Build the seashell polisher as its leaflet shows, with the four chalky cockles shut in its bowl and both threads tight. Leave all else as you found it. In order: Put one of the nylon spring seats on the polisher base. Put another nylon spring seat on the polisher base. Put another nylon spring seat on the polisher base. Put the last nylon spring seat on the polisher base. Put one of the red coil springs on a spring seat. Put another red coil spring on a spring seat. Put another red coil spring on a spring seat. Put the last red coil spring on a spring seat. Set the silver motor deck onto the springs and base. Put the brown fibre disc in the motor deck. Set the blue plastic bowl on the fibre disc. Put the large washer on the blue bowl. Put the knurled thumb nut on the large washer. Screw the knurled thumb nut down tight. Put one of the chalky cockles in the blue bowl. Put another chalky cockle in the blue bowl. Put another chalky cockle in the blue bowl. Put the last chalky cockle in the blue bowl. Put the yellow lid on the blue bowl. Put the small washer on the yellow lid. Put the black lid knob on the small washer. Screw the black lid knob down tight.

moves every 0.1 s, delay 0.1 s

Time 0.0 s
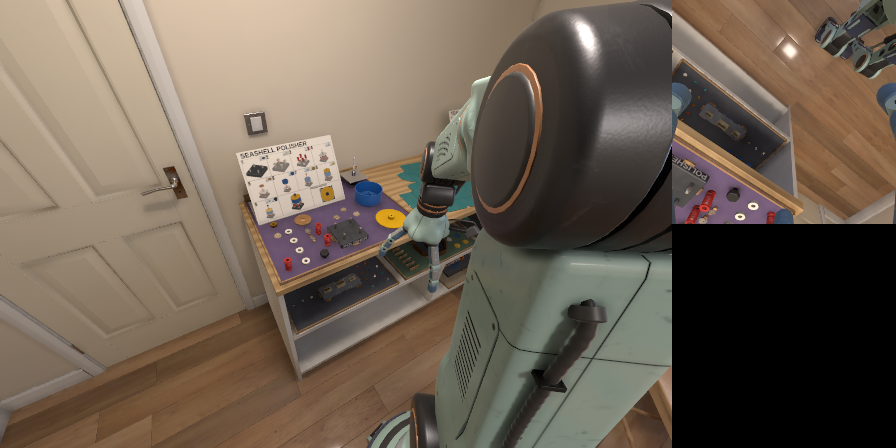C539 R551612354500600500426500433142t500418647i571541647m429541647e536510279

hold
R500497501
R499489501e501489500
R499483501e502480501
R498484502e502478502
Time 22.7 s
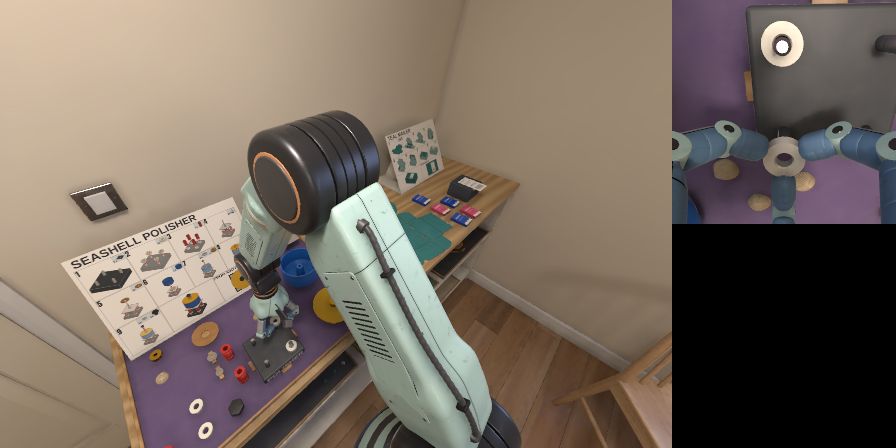C539 R460663339500600500402500479024t500479632i517510632m483510631e498529307

R500511500
R500513500
R500512500
R501509500
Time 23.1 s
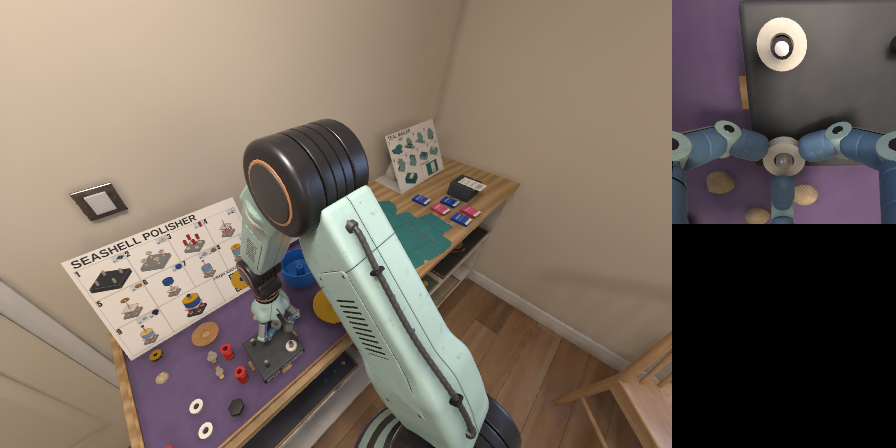C539 R460667339500600500402500479024t500479632i517510632m482509632e496532309

R500506500
hold
R500501500i495496497m506498497
hold
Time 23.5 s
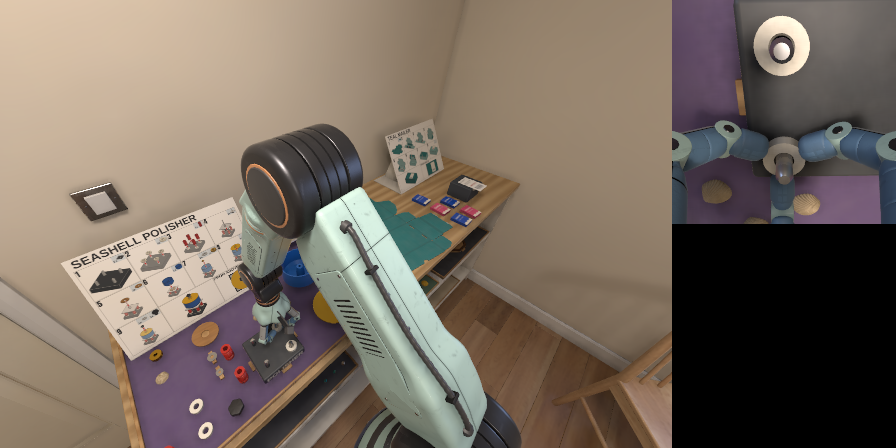C539 R460670339500600500402500479024t500479632i517510632m482509632e494534310

hold
Rt500502499i497498499m503498499
Rt500501500i499500500m500499500
Rt500498500i502501500m498501500
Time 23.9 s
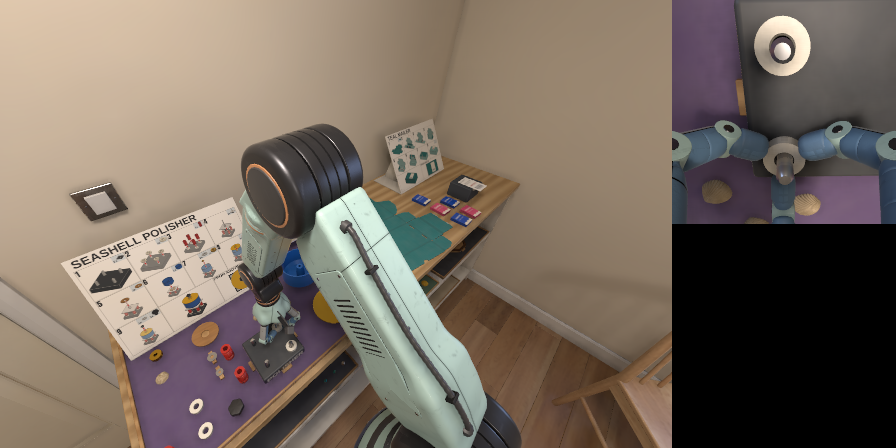C539 R460670339500600500402500479024t500479632i518510632m482509632e494534310

Rt500496500i503502500m496502500
R500500500t500494500i505503500m494503500
Rm495503500
Rt500498500m497502500
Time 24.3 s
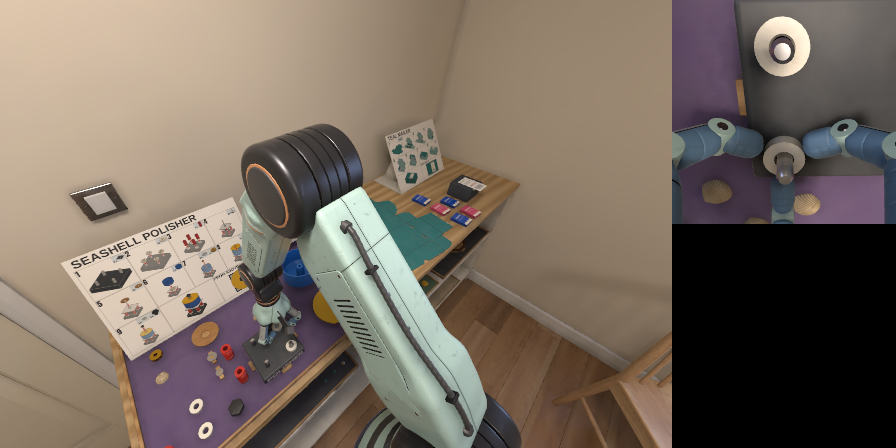C539 R460670339500600500402500479032t500475632i520512632m479511632e494534310

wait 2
R500499500
R500494500
R500487500
R497478497
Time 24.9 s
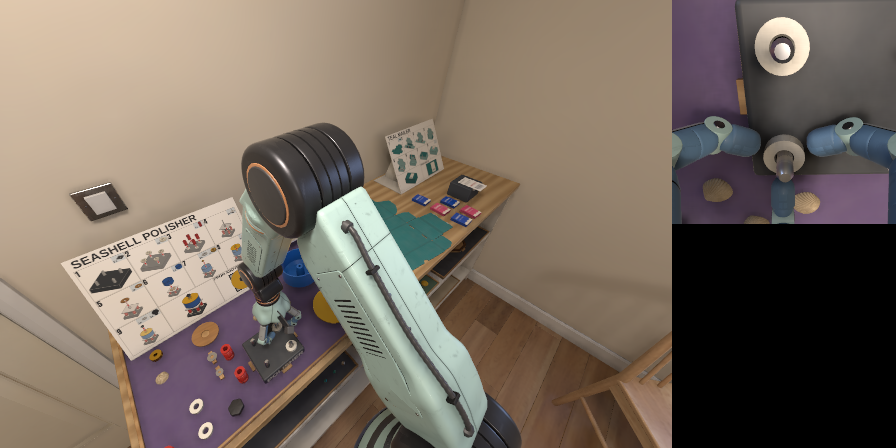C539 R460670339500600500402500479038t500473632i523513632m476513632e495533310

R492469491500501500500
R484469481499502500500
R473475469499503500500
R464486461500505500500
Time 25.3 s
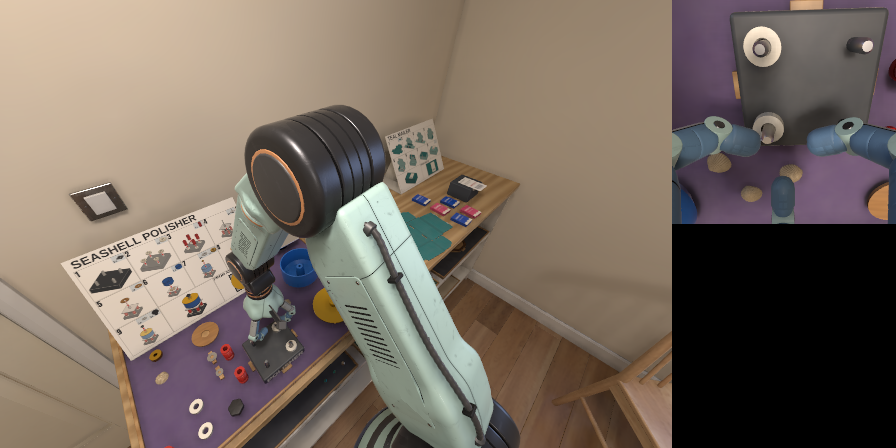C539 R456657335500600500402499480038t500473632i523513632m476513632e499527303

R459497455500505500500
R459506453499505500500
R459512453499505500500
R460516453499505500500
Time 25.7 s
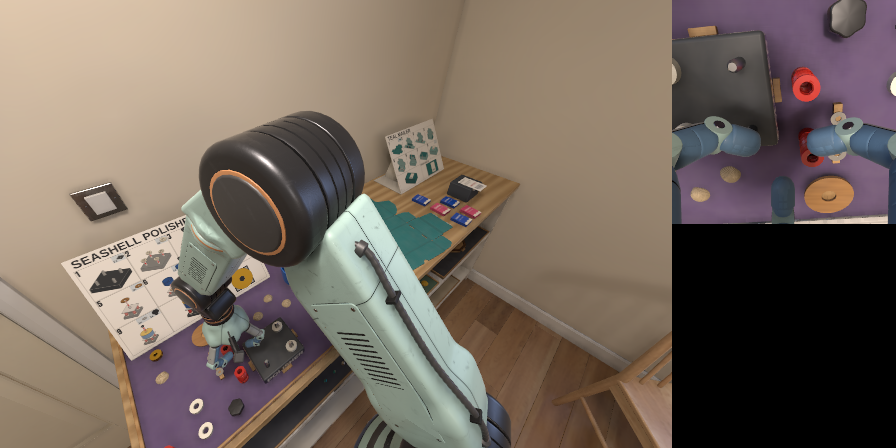C539 R443654318500600500401500486038t500473632i523513632m476513632e493527294

R462520456500504501500
R468520463500503501500
R478518474499502501500
R487513486
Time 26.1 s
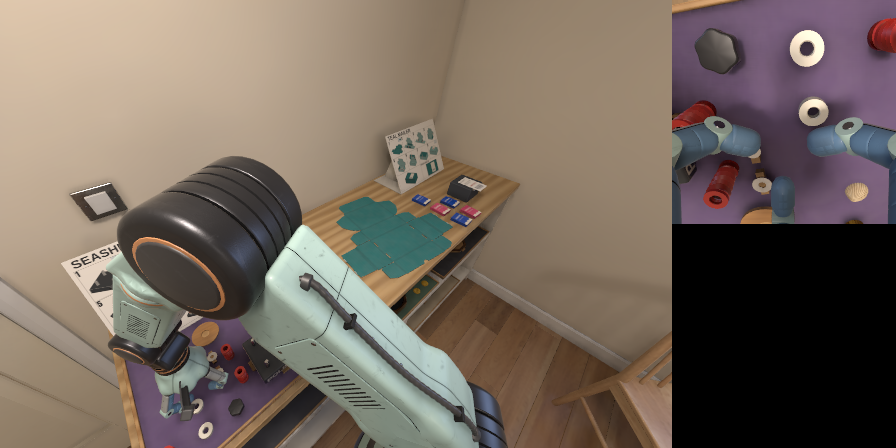C539 R426661298500600500400500493038t500473632i523513632m476513632e480534286

R495506495
R499501499500501500500
hold
hold
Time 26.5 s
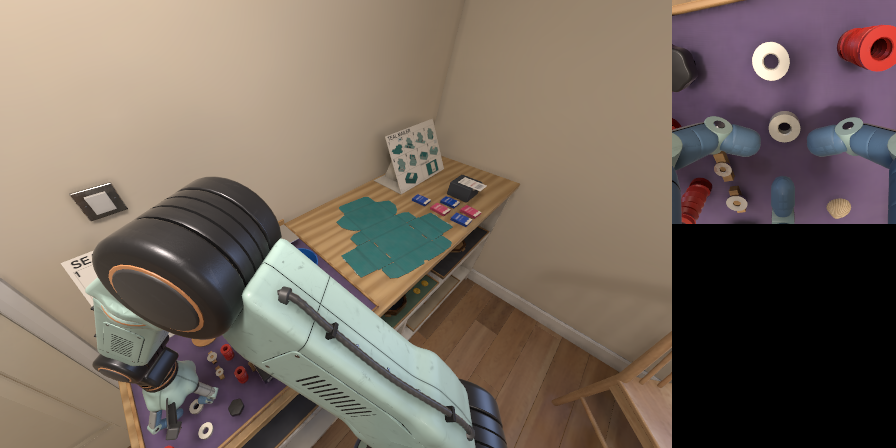C539 R421666293500600500400500495038t500473632i523513632m476513632e477537285

hold
R500508500
R500516499
R500521499
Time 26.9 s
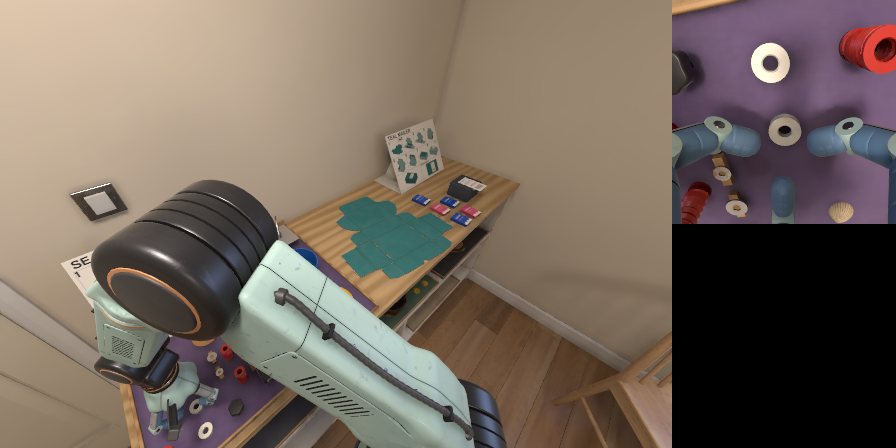C539 R421668292500600500400500495038t500473632i523513632m476513632e476538285

R500521500
R500516500
R501510500
R500505500
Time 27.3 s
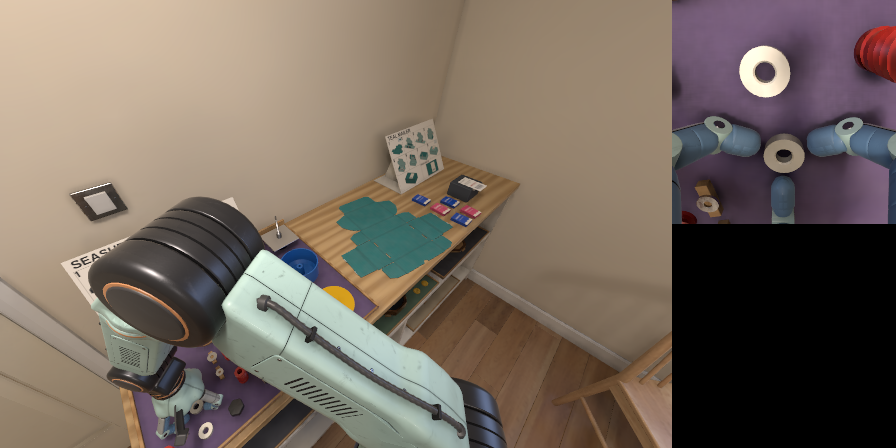C539 R421676292500600500400500495038t500473632i523513632m476513632e472543286

R500502500
Rm500501501
hold
Rt500506501i496498501m504499501
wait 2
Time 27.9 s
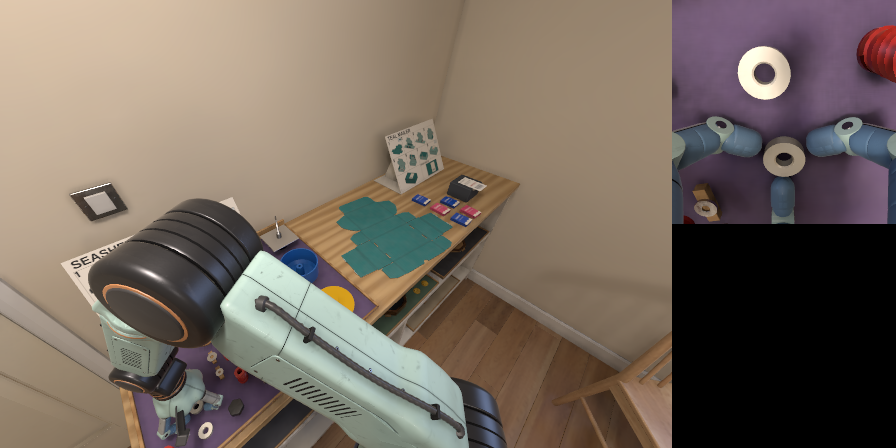C539 R421676292500600500400500495036t500474632i523513632m476513632e471543286

Rt500503500i495498500m505498500
Rt500503500i495498500
Ri495497500m504498500
Rt500499500i499499500m501500500
Rt500500498i497498498m503498498
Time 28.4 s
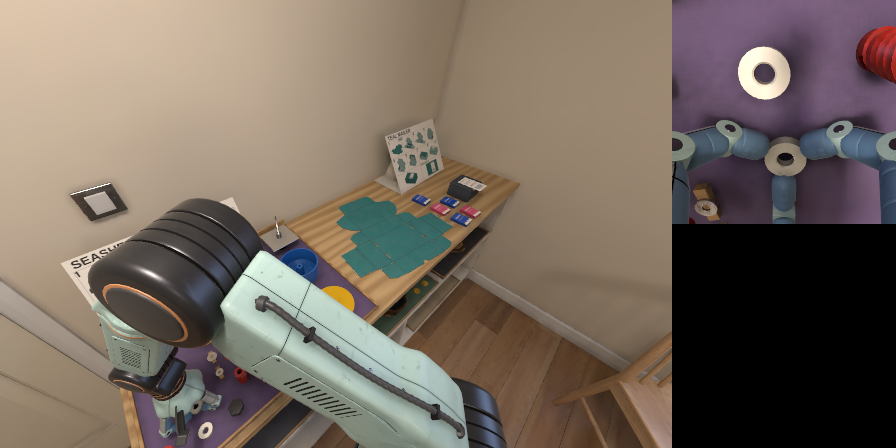C539 R421676292500600500400500495026t500480633i518510633m481511633e471543286

Rt500503497i494497496m506497496
Rt500505497i492496496m508496496
R501500500t500504498
R501495500m506497497
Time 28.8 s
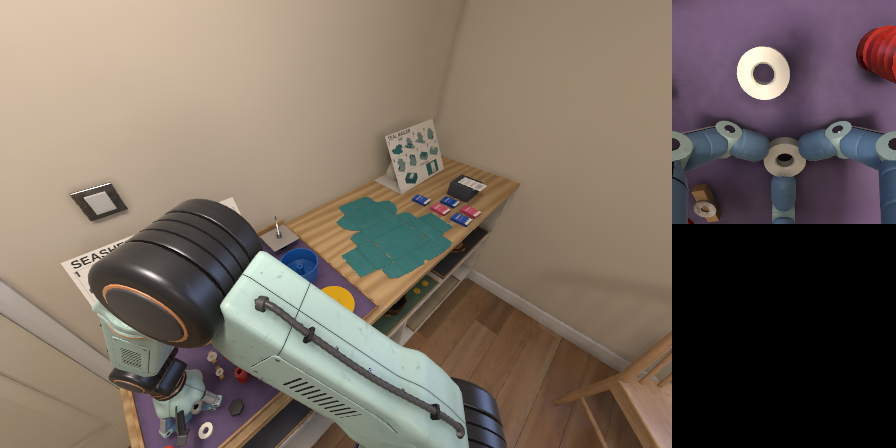C539 R421676292500600500400500495024t500480632i517510632m482510632e471543286

R501489501
R503479504500501500500
R507470510500502500500
R516467522500504500500
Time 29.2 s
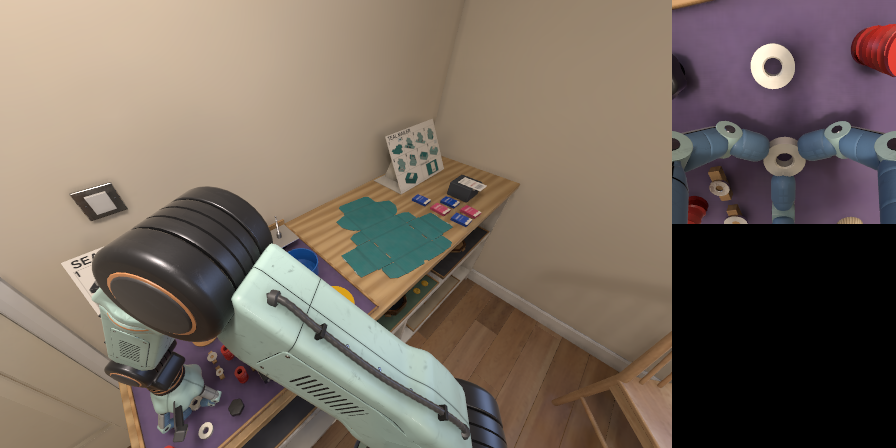C539 R423670294500600500400500496024t500480632i517510632m482510632e474540286

R526469534500505500500
R533475543500507500500
R535483545500507499500
R534489544500506499500
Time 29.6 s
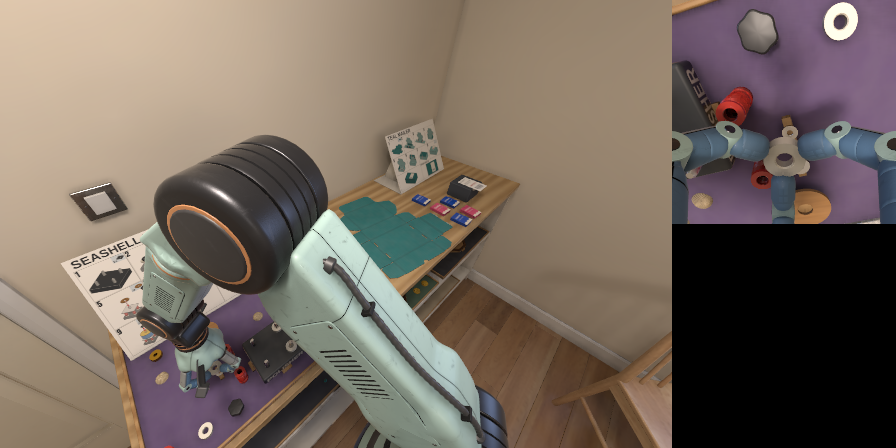C539 R434657309499600500400499505024t500480632i517510632m482510632e486530291

R532494542500506500500
R525500532500504500500
R516504520
R507504509501501499500
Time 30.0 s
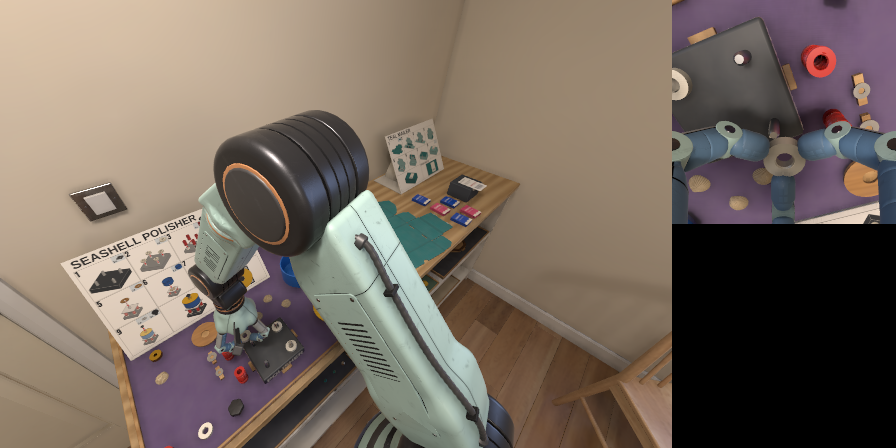C539 R446656326499600499401499512024t500480632i517510632m482510632e495527298

R502502503
hold
hold
R499507499
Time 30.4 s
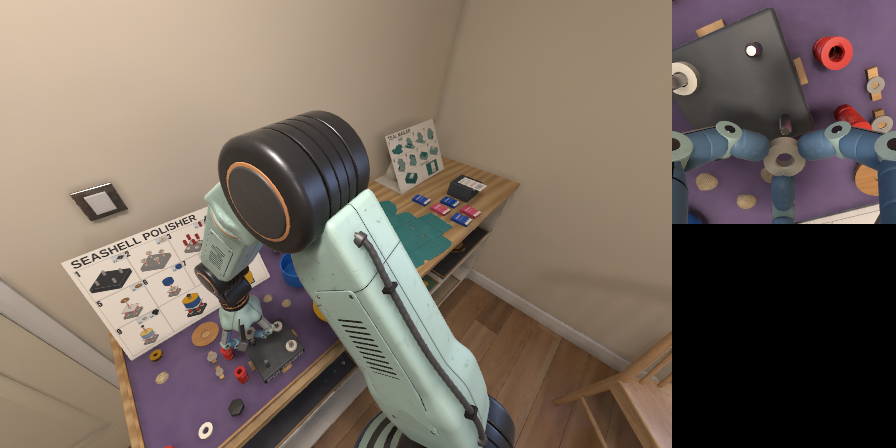C539 R447656327500600500401500513024t500480632i517510632m482510632e495527299

R499514499
R499515500
R500513500i493496495m507497496
R500510500
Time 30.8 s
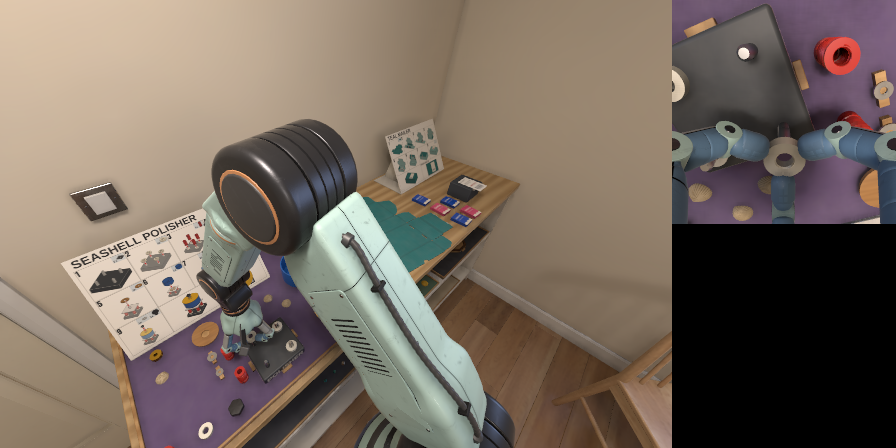C539 R447661327500600500401500513024t500480632i517510632m482510632e493530301

R500509500
R500510500
R500512499
R500512500
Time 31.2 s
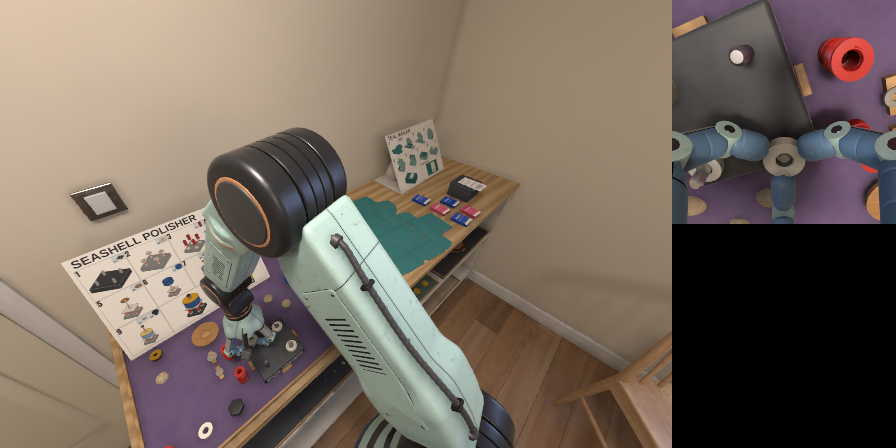C539 R447666327500600500401500513024t500480632i517509632m482510632e490532302

R500511500
R500508500
R500504500
R500502500
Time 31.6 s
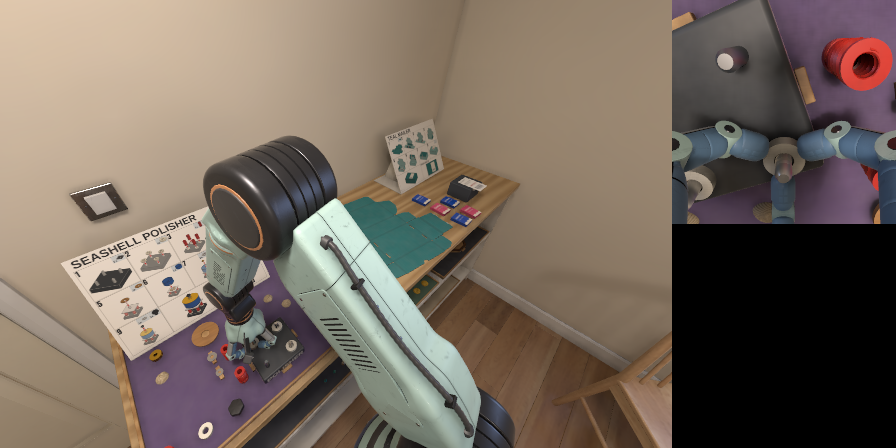C539 R447670327500600500401500513024t500480632i517509632m482510632e488535304

hold
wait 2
Rt500502499i497498498m503499498
R500500500t500501500i499500500m501500500
Rt500498500i502501500m498501500
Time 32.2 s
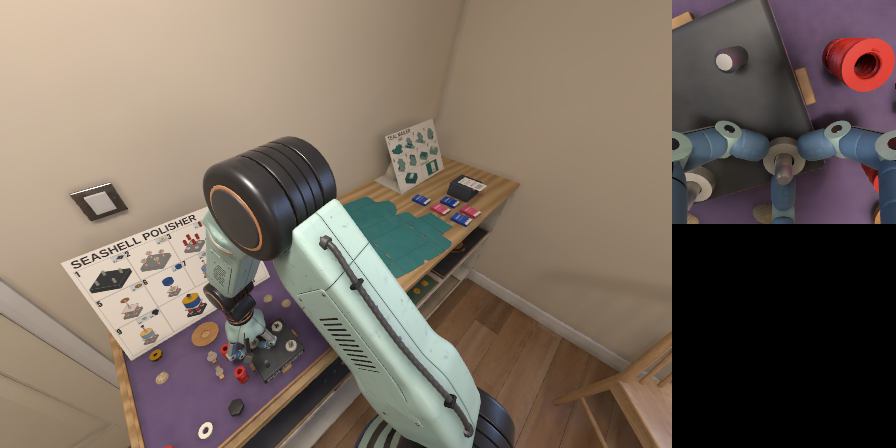C539 R447670327500600500401500513024t500479632i518509632m482510632e487535304

Rt500495500i503502500m496502500
Rt500494501i505503500m495503500
Rt500495500i505504500m495503500
Rt500497501i503503501m497502501
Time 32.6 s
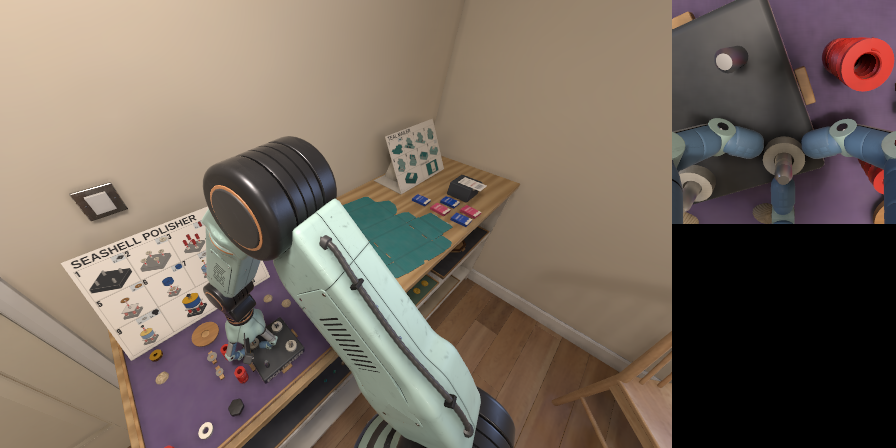C539 R447670327500600500401500513032t500475632i520511632m479511632e488535304

Rt500497501m499501501
Rt500499501m500501501
R500499500
R500495500
R500489500
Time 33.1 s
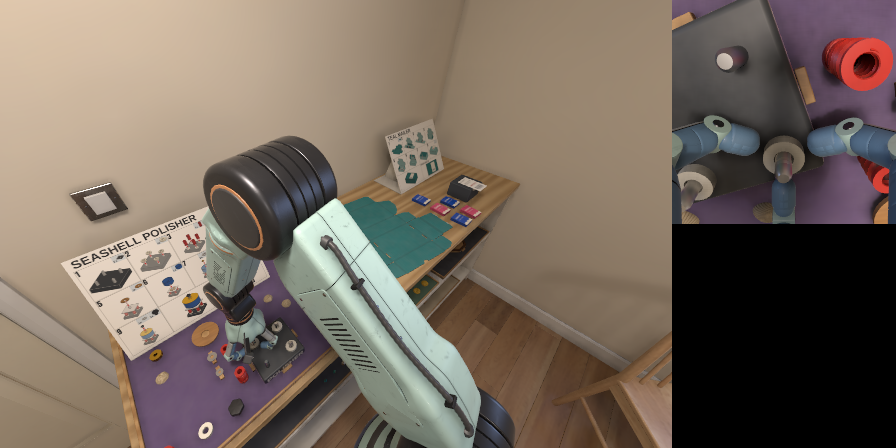C539 R447670327500600500401500513038t500472633i523514633m477513633e488535304

R499481495500498500500t500501500
R496476488500497500500
R490477474500495500500
R484485459500492500500
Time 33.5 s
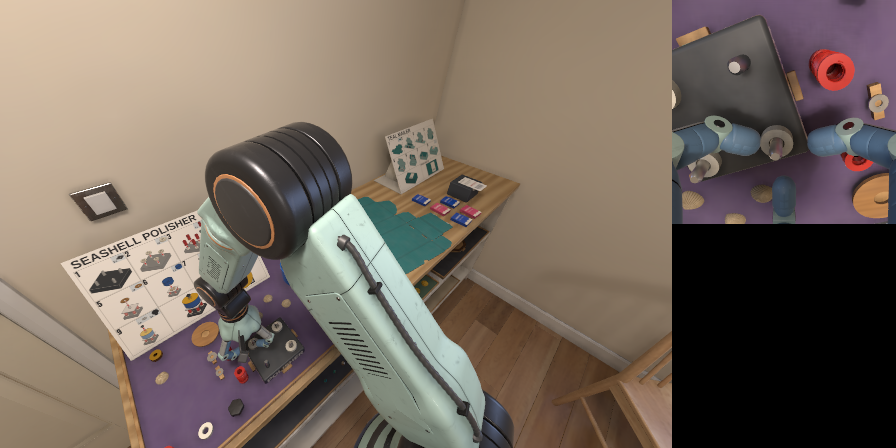C539 R446662324500600500401500510038t500473633i523514633m477514633e491530300

R481494448500490500500
R480502444499489500500
R480508443499488500500
R481513447500490500500
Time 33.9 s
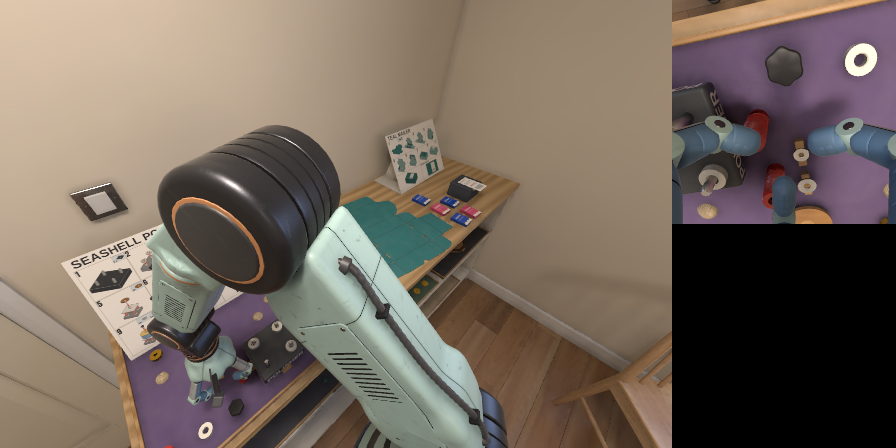C539 R438659300500600500400500494038t500473633i523514633m477514633e489527289

R484515456500492500500
R489514469499495500500
R494510483499498500500
R498505493
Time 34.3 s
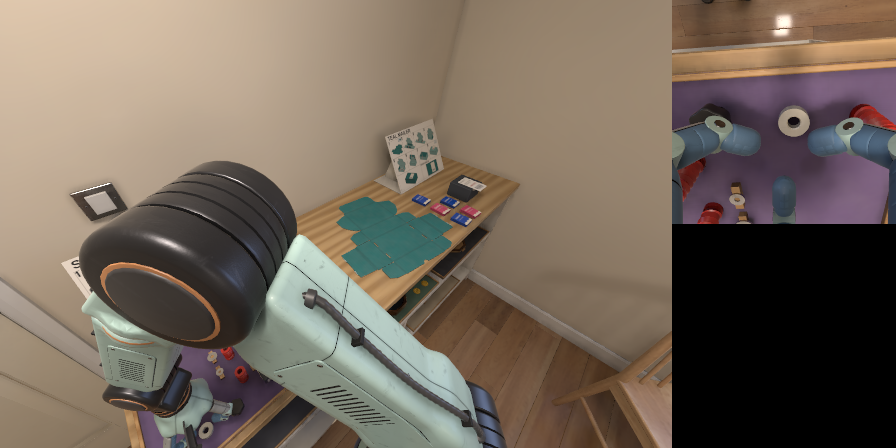C539 R433665283500600500401500484038t500473633i523514633m477514633e482531281

hold
hold
R500508500
R499516500
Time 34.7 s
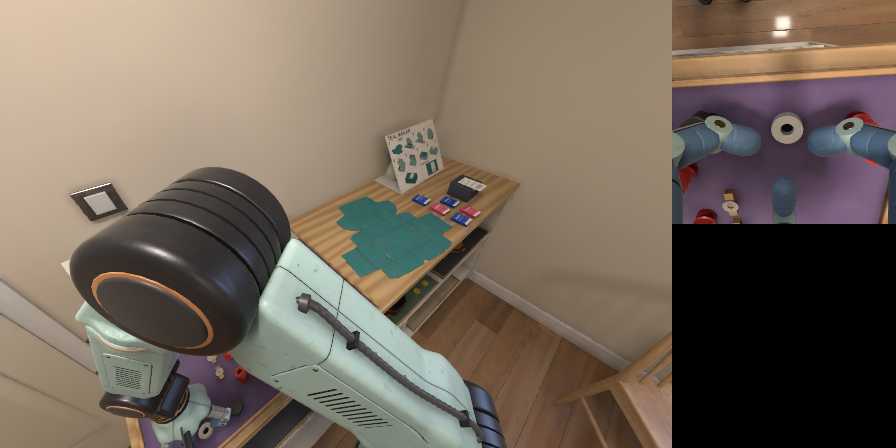C539 R432666282500600500401500483038t500473633i523514633m477514633e481532280

R499520500
R499519499
R499516499
R500510499
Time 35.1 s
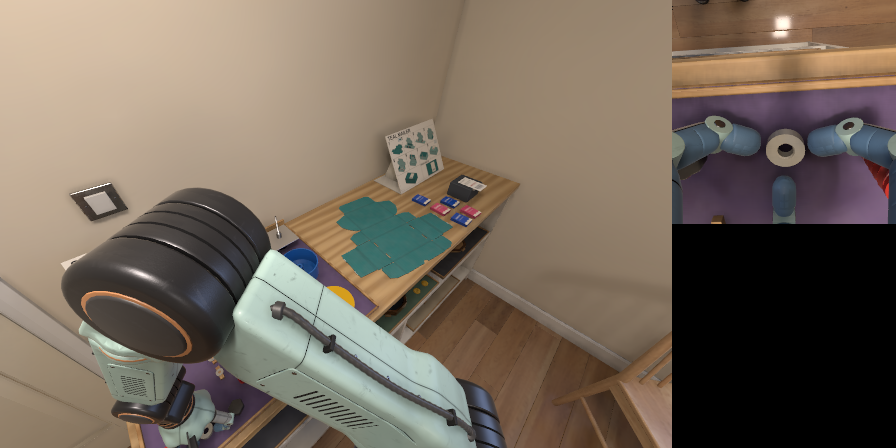C539 R432674282500600500401500483038t500473633i523514633m477514633e476537281

R500504500500500501500
hold
hold
Rt500505500i496497500m504497500
hold
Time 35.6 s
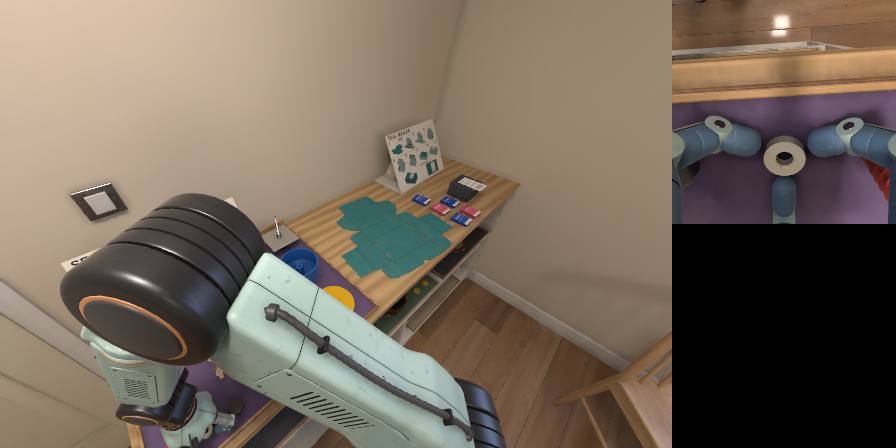C539 R432676281499600500401499483038t500473633i523514633m477514632e474538281

Ri496497500
Rt500503500i496498500m504498500
Rt500503500i496498500m504498500
Ri496498500m504498500
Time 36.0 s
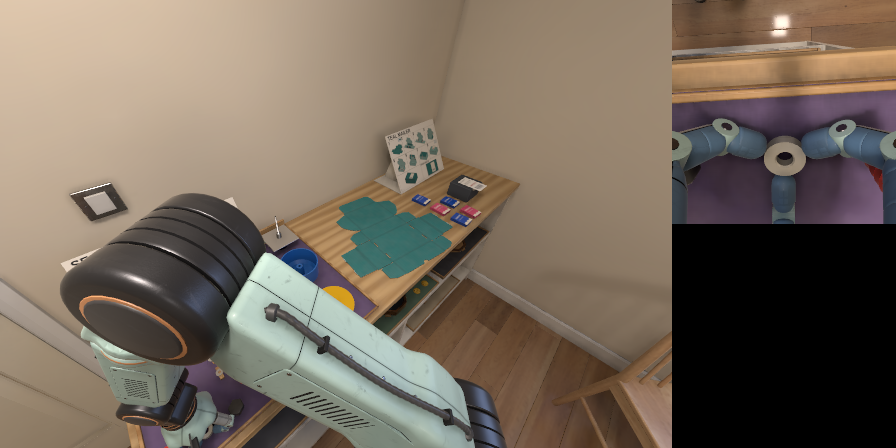C539 R432676281499600500401499483028t500478633i519511633m480511632e474538281

Rt500499500i499500500m501500500
Rt500501499i497498498m503498498
R500502500t500503497i494497496m506497496
Rt500505497i492496495m507496495
R500500500m507497496
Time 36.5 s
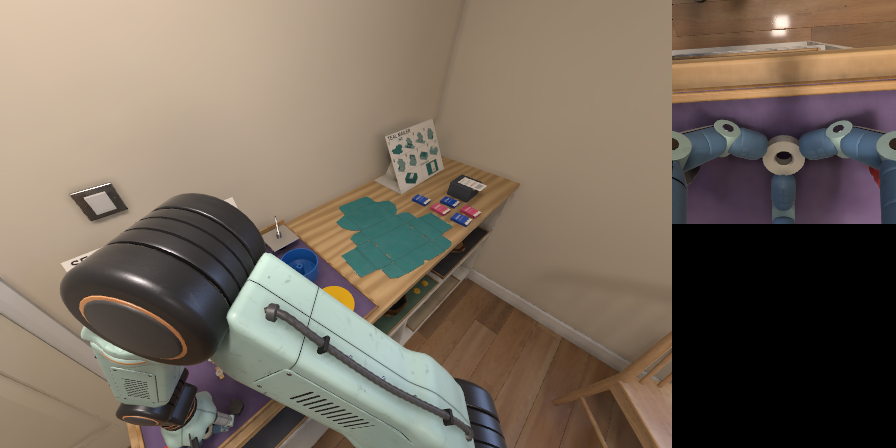C539 R432676281499600500401499483026t500478633i518510632m482510632e474538281

R500496500i493497497m506497497
R501490501t500503498
R504481504500501500500
R508472509499504500500
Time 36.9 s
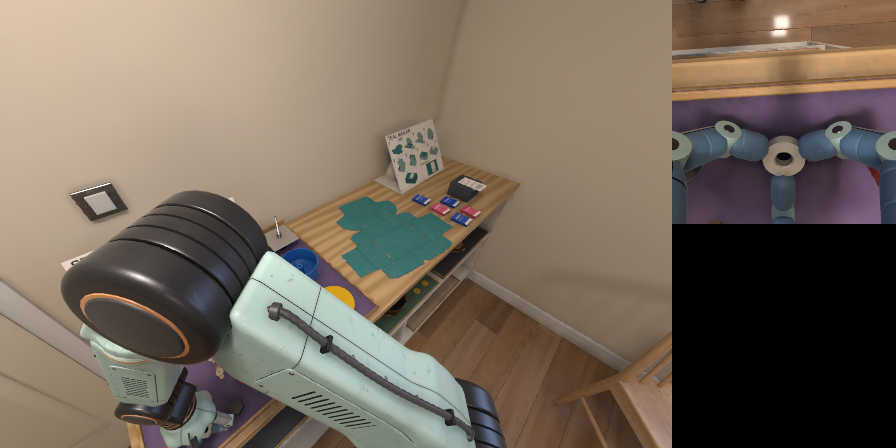C539 R432674282500600500401499483024t500479632i517510632m483509631e475537281

R518468520499508500500
R527468531500511500500
R534473539500513499500
R537481542500514499500
